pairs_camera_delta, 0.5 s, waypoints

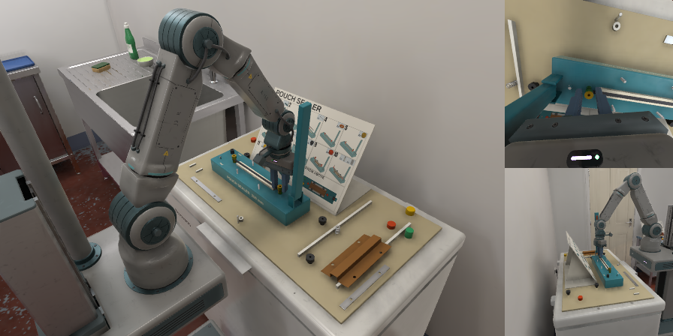R 84 54 1066, 6 81 58, -81 -30 51, 25. Base. Camera 764, -6 -81 -58

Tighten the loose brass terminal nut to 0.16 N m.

position x=+0 y=+0 z=+0 rotation rx=-0.9 ry=-12.5 rz=-9.0 grip=-17 | base forward=+0 left=+0 turn_left=+0.0
